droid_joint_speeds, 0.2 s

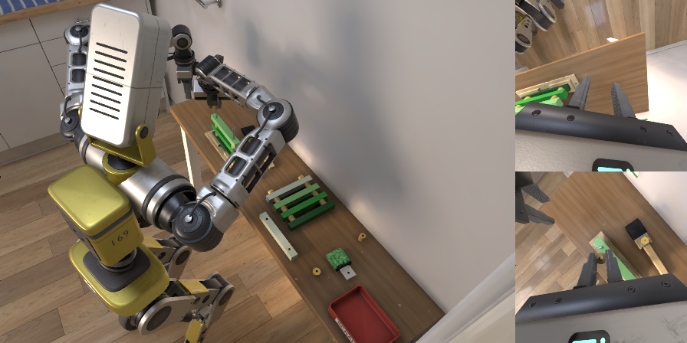R joints 111 -1 -97 86 -86 67 44, 441 145 185, 30 29 -91, 69 -72 0, 17. L joints 121 54 -121 95 107 -84 -11, 461 304 141, 0 0 -100, 72 69 0, 38. Torso joints 334. Base. Camera -201 -595 973, 50 43 -76, 67 -74 2

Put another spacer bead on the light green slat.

[-0.07, -0.19, 0.00, -0.36, 0.03, 0.01, -0.18, 1.00, 0.00, 0.00, 0.00, 0.00, 0.00, 0.00, 0.00, 0.66, 0.000, 0.000, 0.000, 0.00]
